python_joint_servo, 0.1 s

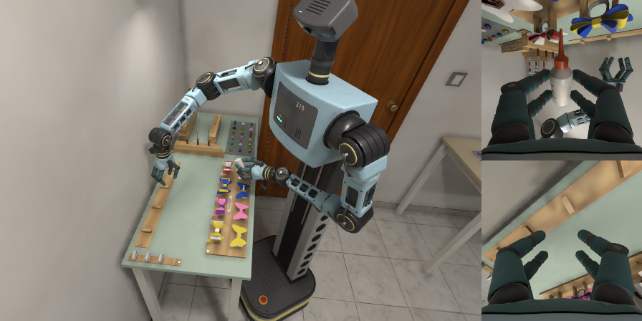R joints 52 52 -79 80 -111 67 5, 477 -322 115, 0 0 -100, -90 -43 0, 46, tips 18 -31 131, 19 31 131, -19 31 131, -19 -31 131. L joints -14 13 -76 97 -65 -17 -32, 161 -211 167, 42 -85 -31, 90 44 0, 27, tips 19 21 131, 19 -22 131, -19 -22 131, -19 21 131. Torso joints 889. Base. Camera 611 558 963, -38 -66 -65, -89 45 7
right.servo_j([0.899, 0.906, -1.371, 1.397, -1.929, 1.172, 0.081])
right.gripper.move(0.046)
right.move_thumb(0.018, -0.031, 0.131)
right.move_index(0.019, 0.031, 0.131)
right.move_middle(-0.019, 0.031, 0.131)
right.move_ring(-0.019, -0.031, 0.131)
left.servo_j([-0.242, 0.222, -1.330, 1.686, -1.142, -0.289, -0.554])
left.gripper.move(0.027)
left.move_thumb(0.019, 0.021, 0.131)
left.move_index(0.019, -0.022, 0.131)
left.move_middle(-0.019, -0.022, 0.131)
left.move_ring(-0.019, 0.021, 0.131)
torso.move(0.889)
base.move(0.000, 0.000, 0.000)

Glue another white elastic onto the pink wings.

right.servo_j([0.900, 0.905, -1.372, 1.396, -1.929, 1.173, 0.082])
right.move_thumb(0.018, -0.032, 0.131)
right.move_ring(-0.019, -0.030, 0.131)
left.servo_j([-0.242, 0.224, -1.330, 1.688, -1.141, -0.288, -0.554])
left.gripper.move(0.012)
left.move_thumb(0.019, 0.017, 0.130)
left.move_index(0.022, -0.015, 0.129)
left.move_middle(-0.018, -0.015, 0.129)
left.move_ring(-0.019, 0.014, 0.129)
base.move(0.000, 0.000, 0.059)
